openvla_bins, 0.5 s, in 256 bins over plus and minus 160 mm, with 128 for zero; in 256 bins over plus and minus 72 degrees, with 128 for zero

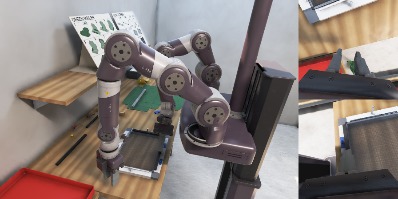R 53 241 969, -20 94 -27, -97 -15 19, 0. L -145 299 756, -4 90 44, 76 31 -57, 35. Base. Camera 681, 4 -90 -44

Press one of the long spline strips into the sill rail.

127 120 125 126 128 129 0 127 128 128 128 128 128 95 128 128 128
